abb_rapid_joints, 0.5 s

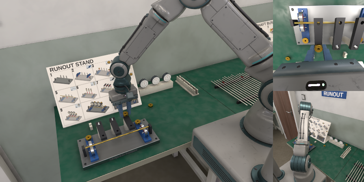R joints -34 42 18 101 -19 39 58, 414 388 114, 1 1 -100, -9 100 1, 25. Torso joints 557. Base. Camera -246 560 668, 79 -28 -55, -37 -93 -6
MoveAbsJ [-34.5,42.3,17.8,101.1,-19.3,38.8,57.5], vmax, fine, tool0;
g_MoveTo 25.1;
Set_torso [557.4];
Set_base [0.0,0.0,0.0];

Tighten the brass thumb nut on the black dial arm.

MoveAbsJ [-39.3,41.6,11.2,100.9,-11.8,38.3,76.0], vmax, fine, tool0;
g_MoveTo 0.5;
Set_base [-0.1,0.0,0.1];
